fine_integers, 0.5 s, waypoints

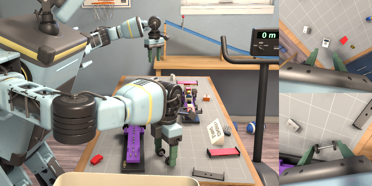R 529 -135 27, 0 0 -100, 63 -78 0, 76. L 353 674 144, 0 0 -100, -65 -76 0, 48. Base. Camera 632 -934 528, -21 92 -34, 98 22 -1
52927,-13520,2700,-29599,-10519,65,7600,35300,67437,14350,29453,-10920,67,4786,0,0,0

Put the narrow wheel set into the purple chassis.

52853,-13496,3195,-29577,-10588,63,4867,35294,67441,14345,29453,-10918,66,4786,-10,-2,0
